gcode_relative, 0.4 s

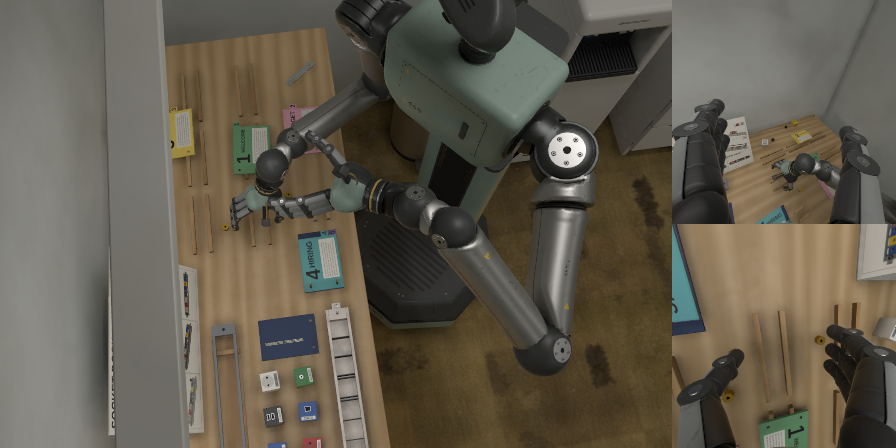R 436 -281 84, 34 -4 -94, 72 -63 28, 95, tips 0 -57 145, 23 56 146, 0 56 146, -23 56 146. L 423 -107 622, 31 -92 -24, -94 -33 4, 126, tips 0 76 145, 23 -74 147, 0 -74 147, -23 -74 147. Base. Camera 744 287 1758, -24 -23 -94, -67 74 -1

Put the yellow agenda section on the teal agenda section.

T1 G91 G1 X-4.6 Y-89.8 Z-1.1 A-4.0 B-0.9 C-0.4 S94.3
T2 G91 G1 X0.2 Y-0.2 Z-0.1
